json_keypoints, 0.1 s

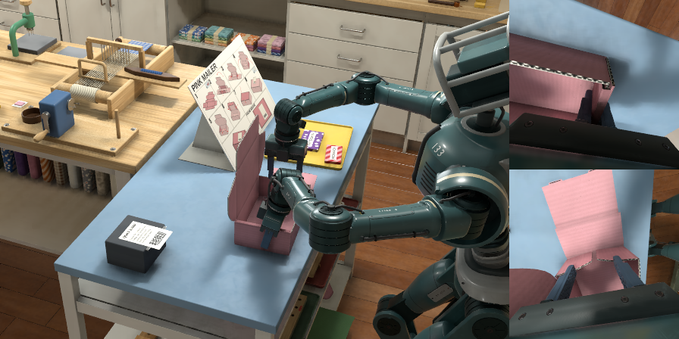R 511 -97 84, 0 1 -100, -100 3 0, 68. L 504 132 29, 23 -1 -97, 2 100 0, 9. Base. Camera 196 1510 1199, 20 -81 -56, -97 -26 3
{"right": {"points": [511.7, -98.4, 204.5, 555.6, -98.7, 84.4, 467.3, -96.3, 84.6]}, "left": {"points": [476.8, 133.0, 145.8, 504.6, 146.9, 29.0, 504.0, 117.9, 29.0]}, "base": [0.0, 0.0, 0.000]}

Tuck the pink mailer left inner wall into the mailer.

{"right": {"points": [510.1, -98.7, 206.5, 555.7, -98.3, 86.9, 467.0, -96.7, 86.0]}, "left": {"points": [477.8, 132.6, 132.1, 504.3, 144.1, 14.8, 503.8, 116.6, 15.2]}}
